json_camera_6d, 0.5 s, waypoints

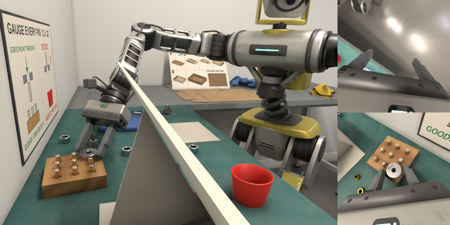R -186 88 570, -29 86 -42, -92 -13 37, 52. L 501 57 345, -3 96 28, 71 22 -67, 110. Base. Camera 1096, 3 -96 -28
{"right": {"position": [-0.186, 0.088, 0.570], "rotation": [-0.261, -0.499, -0.826, -0.920, -0.131, 0.370], "gripper": 0.052}, "left": {"position": [0.501, 0.057, 0.345], "rotation": [0.700, -0.178, 0.691, 0.713, 0.215, -0.667], "gripper": 0.110}, "base": [0.000, 0.000, 0.000]}

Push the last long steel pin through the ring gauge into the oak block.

{"right": {"position": [-0.178, 0.028, 0.599], "rotation": [-0.503, -0.299, -0.811, -0.803, -0.184, 0.567], "gripper": 0.018}, "left": {"position": [0.501, 0.057, 0.345], "rotation": [0.700, -0.178, 0.691, 0.713, 0.215, -0.667], "gripper": 0.110}, "base": [0.000, 0.000, 0.000]}
